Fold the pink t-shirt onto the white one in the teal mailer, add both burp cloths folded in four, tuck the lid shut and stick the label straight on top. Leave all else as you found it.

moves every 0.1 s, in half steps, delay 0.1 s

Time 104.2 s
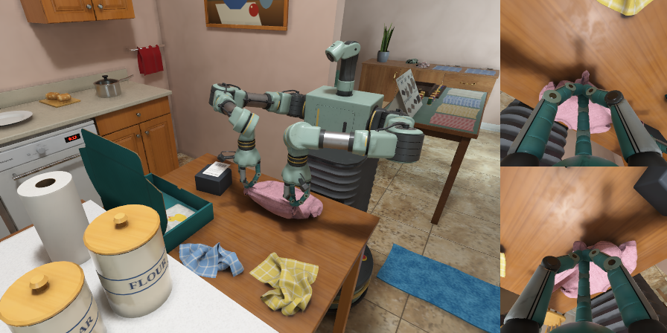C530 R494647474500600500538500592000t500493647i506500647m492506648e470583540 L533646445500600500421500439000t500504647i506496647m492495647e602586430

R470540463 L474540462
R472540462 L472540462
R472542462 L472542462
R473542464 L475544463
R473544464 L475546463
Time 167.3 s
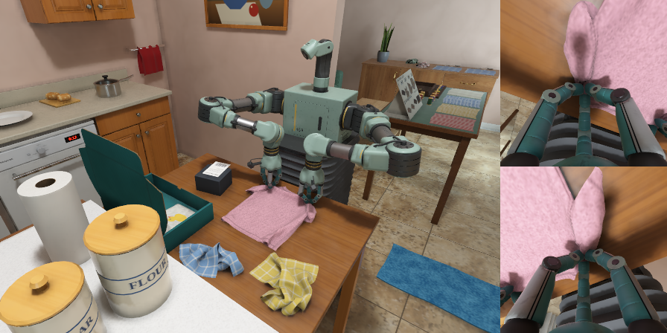C530 R518670509500600500514500599003t500493647i508505647m491506647e457596540 L554670481500600501407500462002t500511646i507496646m491497646e609601438

Rt500478501i518511501m483510501 Lt500519502i520488502m483487502
Rt500486501i513508502m487508502 Lt500512501i513492502m488492502
Rt500496500i505503501m495503501 Lt500503500i505497500m496497500
Rt500501500m500501500 Lm500500501
Rm501500500 Li499500500
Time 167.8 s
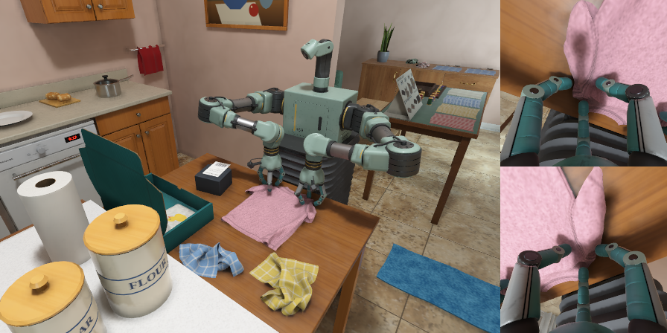C530 R518669509500600500514500599042t500471646i525515646m475514647e457596540 L554670481500600501407500462041t500529646i525486646m475486646e609601438

Ri499499500
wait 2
Lm500500499
hold
R501490502 L501490502
R501476502 L501476502498498501500
R501456502 L501454502498496501500
R499434503 L503434501500494500500
R491426496 L496430504500488500500
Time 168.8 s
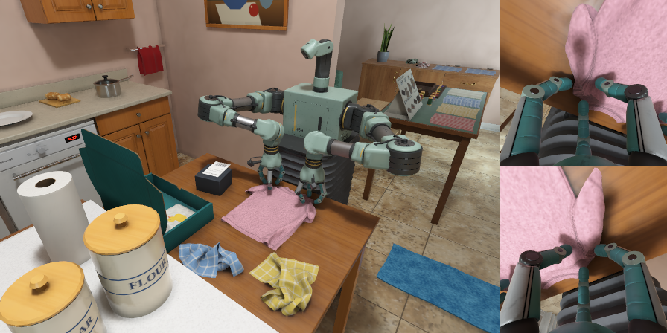C530 R518667509500600500514500599040t500472646i524514646m475514647e457594540 L554667481499600500408499461040t500528646i524486646m476486646e609599438

R475432481 L487442511500480500500
R459448462 L475460517500476500500
R445462449 L466476521499476498500
R439472441 L458484523499480498500
R437478437 L456488524500482500500
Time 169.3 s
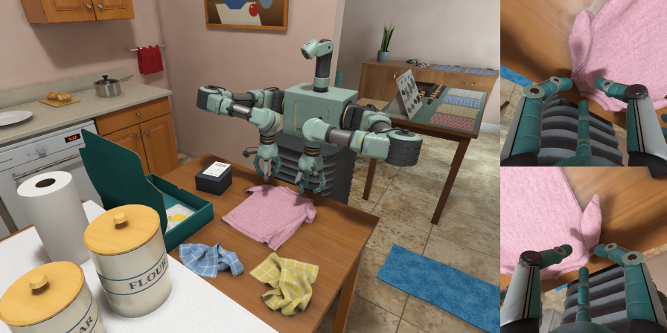C530 R512655504500600500514500599040t500472646i524514646m475514647e456586544 L551656483499600500413499450040t500528646i524486646m476486646e606593439

R437482437 L455490527500482500500
R437486437 L454490528500484500500
R437486437 L450492530500484500500
R436488438 L448492530500484500500
R436490438 L443494533500480500500
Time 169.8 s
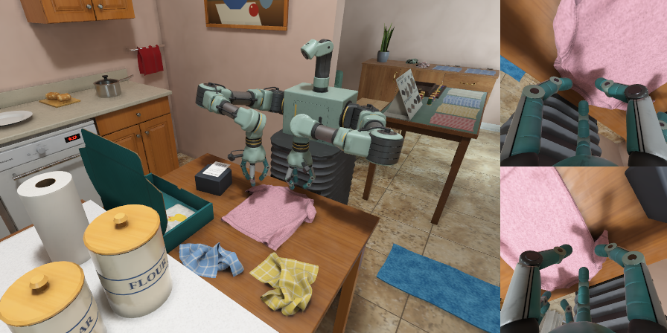C530 R499651491500600501514499599040t500472646i524514646m475514647e455583545 L541654488500600500420500440040t500528646i524486646m476486646e593593441

R436492438 L436496537500478500500
R440496443 L429498538501476502500
R444502447 L424500540501474502500
R451510455 L420504542501472502500
R456516462 L420508542500472500500
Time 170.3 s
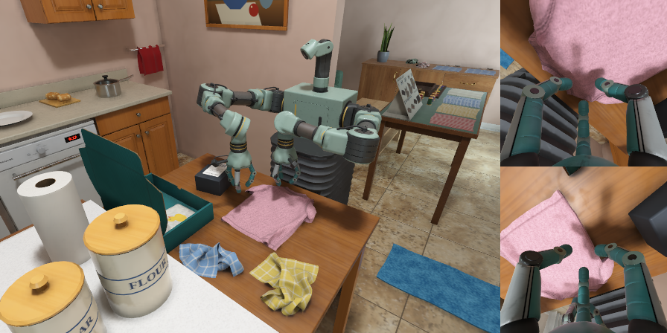C530 R486651478500600501514499599040t500472646i524514646m475514647e457583542 L528654495500600500431500428040t500528646i524486646m476486646e578594446

R461520466 L420510542498472501500
R465526471 L420512542498474501500
R471530474 L420514542499474503500
R474532479 L422518541501476502500
R480530483 L428518536501478502500
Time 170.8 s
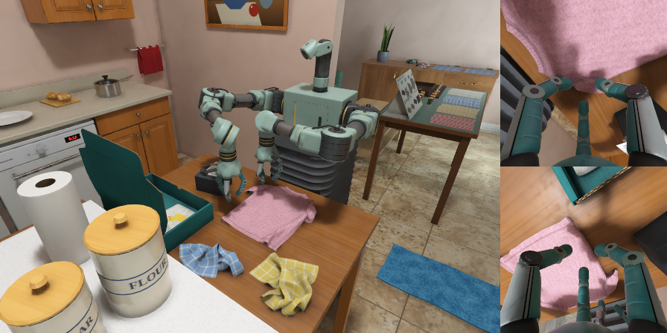C530 R478655471500600500514499599040t500472646i524514646m475514647e459587538 L511657503500600500446500416040t500528646i524486646m476486646e561596455

R485526487 L441514530500482500500
R491518491 L460508522500488500500
L478504513
hold
hold
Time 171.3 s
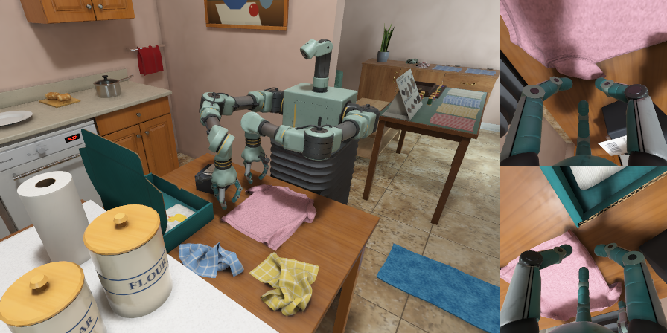C530 R474661468500600500514500599040t500472646i524514646m475514647e460591537 L500660509501600500456500410040t500528646i524486646m476486646e552599463

R503498501
hold
hold
hold
L504498500
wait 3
